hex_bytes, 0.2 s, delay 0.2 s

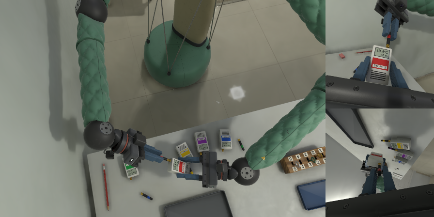R -13 746 89, 79 56 -22, -16 55 82, 16. L 64 791 55, -98 19 7, 11 22 97, 44. Camera 923, 0 95 32, 100 0 0

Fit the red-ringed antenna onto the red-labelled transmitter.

7FE7FE80680D806303DB4800800800800800800B04
